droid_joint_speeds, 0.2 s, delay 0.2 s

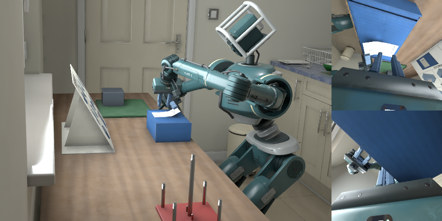R joints 41 62 -56 131 -39 20 -134, 356 -37 902, 16 99 -1, -48 7 -87, 0. L joints 108 35 -90 98 123 -72 145, 435 27 941, -7 -50 -87, 99 -14 0, 26. Torso joints 222. Base. Camera 1072 1749 1376, -34 -91 -25, -94 34 4

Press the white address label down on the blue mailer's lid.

[0.02, 0.00, -0.01, 0.00, 0.00, -0.01, 0.01, 1.00, -0.14, -0.12, -0.08, 0.04, -0.18, 0.20, 0.09, 0.76, -0.002, 0.000, 0.000, 0.00]
